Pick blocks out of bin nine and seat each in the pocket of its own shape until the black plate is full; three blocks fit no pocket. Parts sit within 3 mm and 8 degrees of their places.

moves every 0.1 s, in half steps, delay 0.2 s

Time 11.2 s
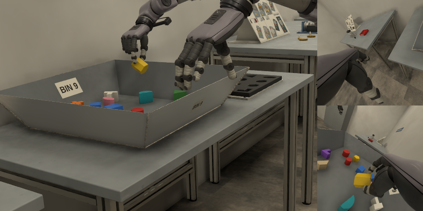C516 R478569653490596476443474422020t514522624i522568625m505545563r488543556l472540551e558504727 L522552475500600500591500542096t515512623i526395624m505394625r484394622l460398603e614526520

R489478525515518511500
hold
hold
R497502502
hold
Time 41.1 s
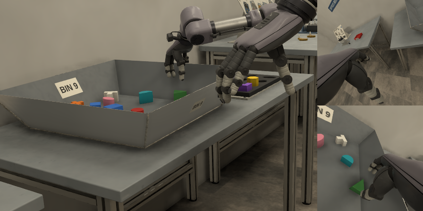C516 R512587651501600500456501590061t515509625i524585625m505585626r489540566l473538560e604528616 L540552443500600500600500509096t515512623i526395624m505394625r484394622l460398603e642526453

hold
R500528500t500502500i500498500m500498500
R500554500501500502500t500505500i499495500m500495500
R500558500m500494500
R500550500t500504500i500495500m500494500
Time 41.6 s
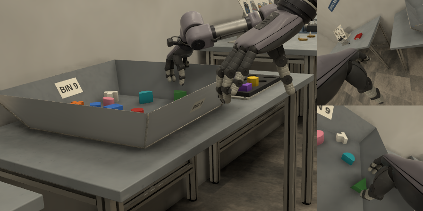C516 R512593651500600500456500590057t515511625i524583625m505583626r489540566l473538560e602527615 L540552443500600500600500509096t515512623i526395624m505394625r484394622l460398603e642526453

R500530500t500504500i500495500m500494500
Rt500504500i500495500m500494500
Rt499504500i500495500m500494500
Rt499504500i500495500m500494500
R500502500t500504500i500495500m500494500
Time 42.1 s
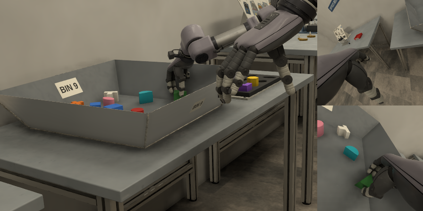C516 R512600651500600500456500590042t515517625i523575625m505573626r489540566l473538560e600526614 L540552443500600500600500509096t515512623i526395624m505394625r484394622l460398603e642526453

Rt500505500i500495500m500494500
Rt500505500i500495500m500494500
Rt500500499i500495500m500499499
Ri499494500
Rt500501500i499494500
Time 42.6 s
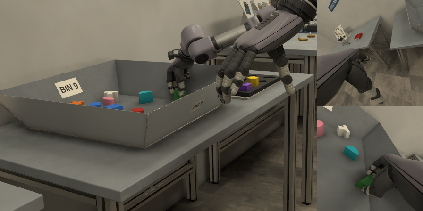C516 R512600651500600500456500590033t515520625i522569626m505567626r489540566l473538560e600526614 L540552443500600500600500509096t515512623i526395624m505394625r484394622l460398603e642526453

R500492500t500501500i499493499
R500460500i500497499
R501424502t501508499i500497499m500497499l500500499
R505394506502504499500t501514498i500495499m500495499r500500497l500500497
R513376515502508499500t502517497i499492498m500493498
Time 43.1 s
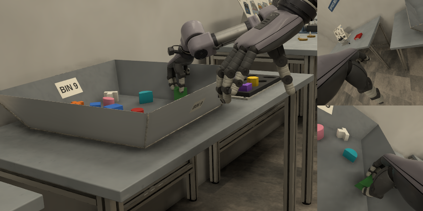C516 R512594651499600500456500590034t514517625i522564626m505567625r489540566l473538560e601527615 L540552442500600500600500509096t515512623i526395624m505394625r484394622l460398603e642526453

R533382533499520498500r500500497l500500497
R555400549499532498500t501516497i499490497m500492497r500500497l500500498
R578436567499542498500l500500498
R593470581499552498500r500500497l500500498
R601496590500558497500
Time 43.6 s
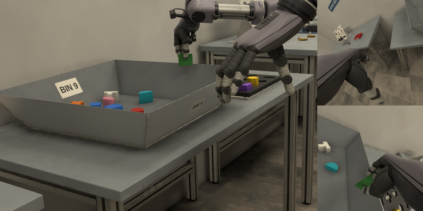C516 R521566659499600500473500596030t514520624i522564626m505566625r489540561l473538555e608529623 L540552443500600500600500509096t515512623i526395624m505394625r484394622l460398603e642526453

R600510591502558499500t502516497r500501497l500501498
R601516592502558499500
R601516592502558499500
R599514589499556498500r500501498l500501498
R599514589499556498500
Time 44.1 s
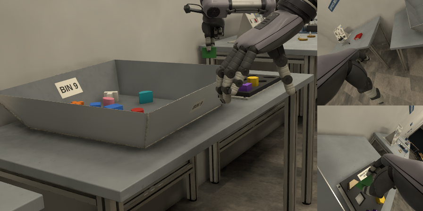C516 R547566683499600500525500597030t514520624i522564626m505566625r488541557l473539553e622525644 L540552443500600500600500509096t515512623i526395624m505394625r484394622l460398603e642526453

R600514591502558499500
R601514590502558499500
R600520588499556498500
R596530586499554498500
R584552575500548500500
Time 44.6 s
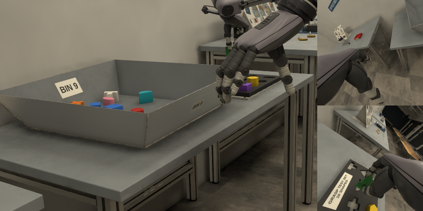C516 R574571707500600501571499571030t514520624i522564626m505566625r488542556l472539551e634510666 L540552442500600500600500509096t515512623i526395624m505394625r484394622l460398603e642526453

R569574561500540500500
R546584536500526500500
R518574514502510499500
R504546502502502499500
R498518497
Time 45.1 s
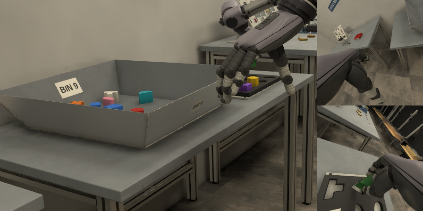C516 R593589723500600500591500541030t514520624i522564626m505566625r488542556l472539551e629510665 L540552443500600500600500509096t515512623i526395624m505394625r484394622l460398603e642526453

hold
Rt502511498i499493498m500494498r500501500l500501500
hold
hold
Rt501512498
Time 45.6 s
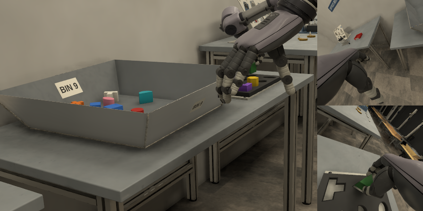C516 R592592723500600501591499541030t515520624i522564626m505566625r488543556l472540551e628511663 L540552442500600500600500509096t515512623i526395624m505394625r484394622l460398603e642526453

R499500498
hold
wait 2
R500502500500498500500
R500506500502494499500
R502514499502494499500
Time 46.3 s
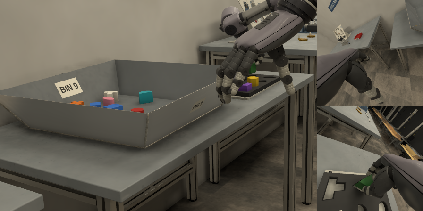C516 R592592723500600501591499542030t515520624i522564626m505566625r488543556l472540551e628511663 L540552443500600500600500509096t515512623i526395624m505394625r484394622l460398603e642526453

R502520499
R500524500500498500500
R500526500
R499518498
Rt500513497
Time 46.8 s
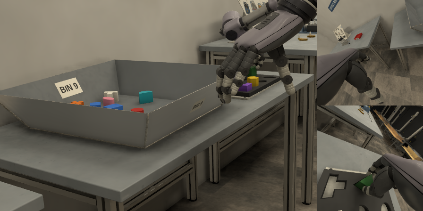C516 R593596723501600501589498545030t515520624i522564626m505566625r488543556l472540551e625514661 L540552443500600500600500509096t515512623i526395624m505394625r484394622l460398603e642526453

Rt500515497i499492498m500493498
Rt500513497m500494498
Rt500509499i500495499m500496499
Rt500503500i500498500m500498500
R497498502t500499500i500500499m500500499
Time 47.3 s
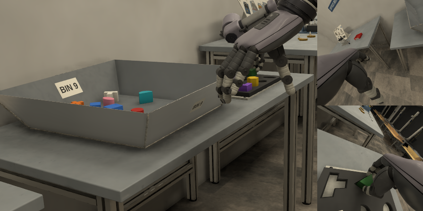C516 R593598723501600501589498545030t515520624i522565626m505566625r488543556l472540551e623514659 L540552443500600500600500509096t515512623i526395624m505394625r484394622l460398603e642526453

Ri500500499m500500499
Rt500499500i500501500m500501500
R500498500t500499500i500501500m500501500
R500492500t500497500i500503500m500503500
R500464500502498499500t500494500i501508500m500510500r500499503l500499502
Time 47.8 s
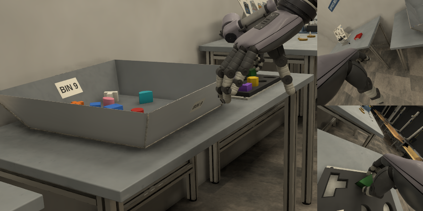C516 R592598723501600501589499545034t515518624i522567626m505568625r488543556l472540551e623514659 L540552442500600500600500509096t515512623i526395624m505394625r484394622l460398603e642526453

R494432495502494499500t500492500i501515500m500514500r500498506l500499504
R474420467499476498500t500491500i501514500m500513500r500497507l500499504
R452424436497454500500r500498506l500499505
R439438411497442500500t500497500r500499504l500499504
R434448405497436500500t500501500r500500503l500499504
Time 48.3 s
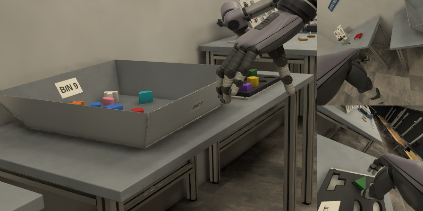C516 R588584719501600503583497556059t515509625i524583626m505583625r489540562l473539555e634509666 L540552443500600500600500509096t515512623i526395624m505394625r484394622l460398603e642526453

R427456402497432500500l500499502
R427460405497432500500t501502500
R428466404497434500500
R431468407497436500500t500501500
R441474422498446501500
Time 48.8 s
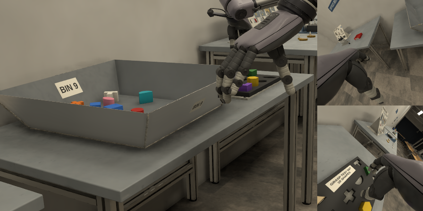C516 R570571694501600502537498593061t515509624i524584626m505584625r489540566l473538559e642512664 L540552443500600500600500509096t515512623i526395624m505394625r484394622l460398603e642526453

R454480439498458501500
R478490469500476500500
R492498489
hold
hold
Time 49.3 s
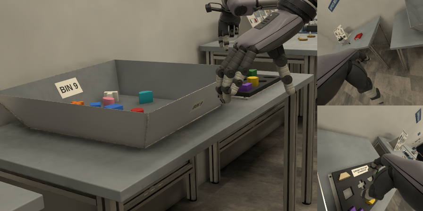C516 R559565678501600502500498600060t515509624i524584626m505584625r489540566l473538559e641521652 L540552443500600500600500509096t515512623i526395624m505394625r484394622l460398603e642526453

B501500500
B506499503
B515498509
B526498515
B537498521
B547497526
